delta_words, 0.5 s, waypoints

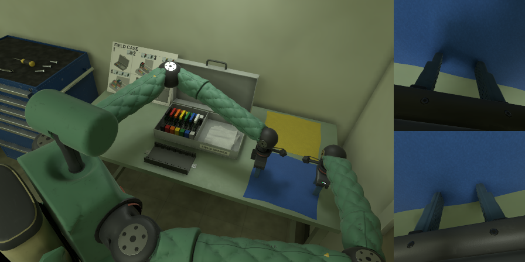R 553 972 699, 0 100 0, 35 0 94, 51. L 312 972 789, 0 100 0, -34 0 -94, 50. Base. Camera 1835, 2 68 73, 100 -3 0

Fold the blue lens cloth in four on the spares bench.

R right 1 down 3 tipaway 0 close 10 L down 3 away 1 tipaway 0 close 11 B500500500
